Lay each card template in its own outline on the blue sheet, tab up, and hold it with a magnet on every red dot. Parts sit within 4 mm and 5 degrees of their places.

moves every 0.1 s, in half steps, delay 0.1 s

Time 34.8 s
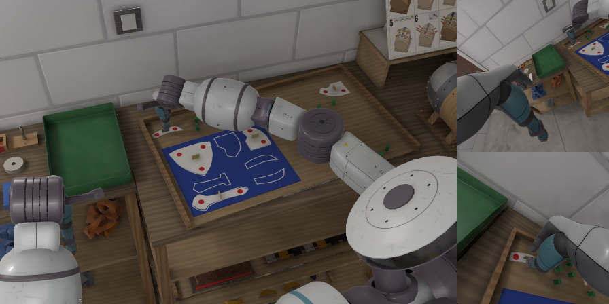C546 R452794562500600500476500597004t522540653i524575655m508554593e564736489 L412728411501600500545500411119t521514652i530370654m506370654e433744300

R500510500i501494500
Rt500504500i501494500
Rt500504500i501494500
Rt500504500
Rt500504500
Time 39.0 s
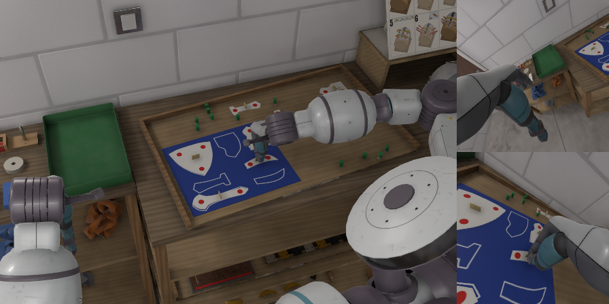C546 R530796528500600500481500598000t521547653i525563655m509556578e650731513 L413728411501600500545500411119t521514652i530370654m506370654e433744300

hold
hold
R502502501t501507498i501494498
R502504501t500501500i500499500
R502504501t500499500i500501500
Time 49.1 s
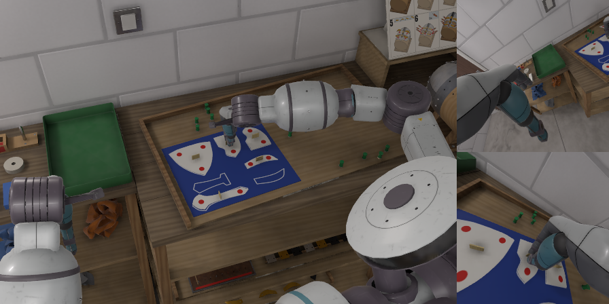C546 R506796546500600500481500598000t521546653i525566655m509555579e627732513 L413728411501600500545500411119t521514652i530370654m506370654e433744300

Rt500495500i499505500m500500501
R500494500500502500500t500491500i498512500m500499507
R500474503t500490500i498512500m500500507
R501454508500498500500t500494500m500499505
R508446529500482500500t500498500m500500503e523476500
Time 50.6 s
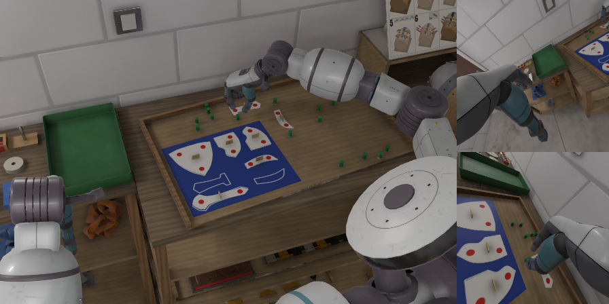C546 R515784575501600500408501538010t521537653i523579655m509554592e639737514 L413728411501600500545500411119t521514652i530370654m506370654e433744300

R515502556500436500500
R515504556500442500500e403526492
R513510550501454498500
R512518544501464498500
R511518536501474498500
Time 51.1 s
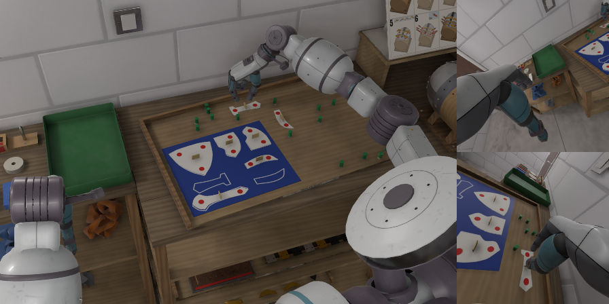C546 R519786589500600500400499490010t521537653i523579655m509554593e620745513 L412728411501600500545500411119t521514652i530370654m506370654e433744300

R507522520501486498500
R504520508
hold
R502502501
hold
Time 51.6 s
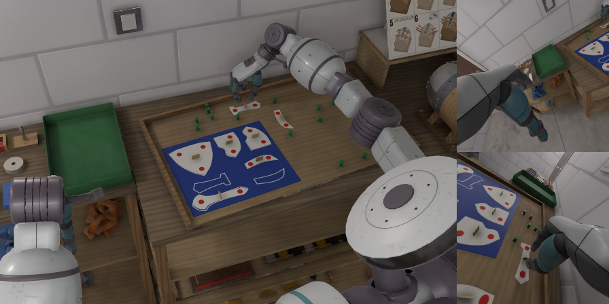C546 R520790592499600500402499481010t521537653i523579655m509554593e607744510 L413728411501600500545500411119t521514652i530370654m506370654e433744300

hold
hold
hold
R499510502t500501500i500497500
R499522502t501505500i501494500
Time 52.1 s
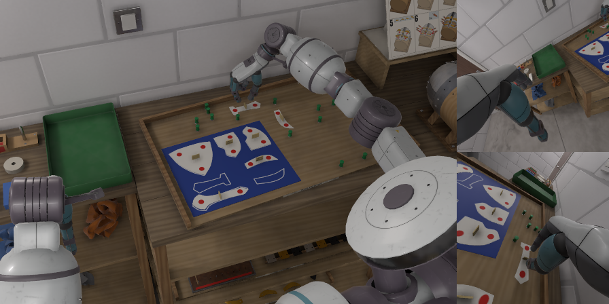C546 R520790592500600500402500481010t521537653i523579655m509554593e607744510 L412728411501600500545500411119t521514652i530370654m506370654e433744300

R499530502t500505500i501494500
R500526500t500505500i501493500
R500518500t500504500i501494500
R500510500t500504500i501493500
R500504500t500504500i501494500
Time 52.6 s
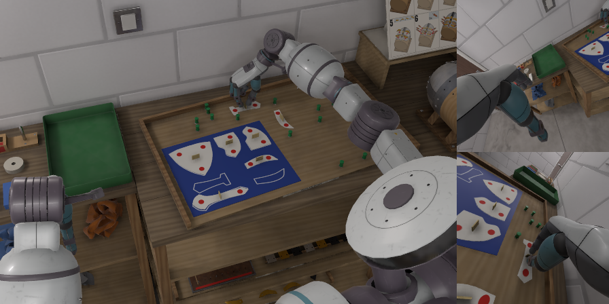C546 R520796593500600500402500481000t521543653i525570656m509554593e606747510 L413728411501600500545500411119t521514652i530370654m506370654e433744300

Rt500504500
Rt500504500
Rt500502500i500496499
Rt501506498i501492498m500500498
Rt501510496i502488496m500499496
Rt501512495i502487495
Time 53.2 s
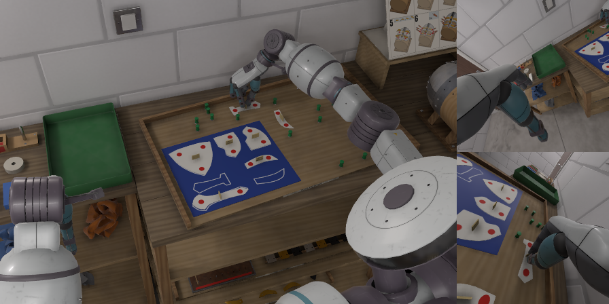C546 R520797593500600500402500481000t521546654i525564655m509554592e606747510 L412728411501600500545500411119t521514652i530370654m506370654e433744300

Rt501512496m500500496
Rm500500496
Rm500500496
R500496500m500500496
R500478500
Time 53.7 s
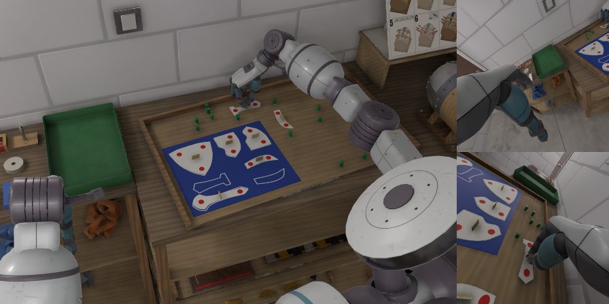C546 R520797593500600500402500481000t521547653i525563655m509554585e606747510 L412728411501600500545500411119t521514652i530370654m506370654e433744300

R498456496500502500500i502488496m500500496
R493434477500506500500
R490428457500512500500e577480518
R485444446500526500500m500501498
R484472442500540500500
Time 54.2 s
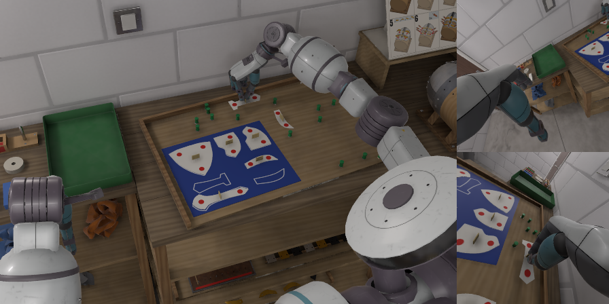C546 R518785588500600500401500486000t521546653i525563655m509554581e614743512 L412728411501600500545500411119t521514652i530370654m506370654e433745300

R483494440499550502500
R483500440499558502500
R482502441500562503500e574476501
R482500441500564503500
R482500441500566503500e531482499
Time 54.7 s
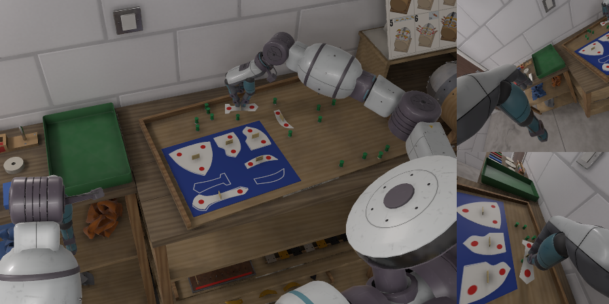C546 R514781573501600501405501531000t521546653i525563655m509555579e637741514 L413728411501600500545500411119t521514652i530370654m506370654e433745300

R482500441499566502500e504498501
R482502441499568502500
R482500441499568502500
R480498440500568500500
R480500440500568500500e440476497
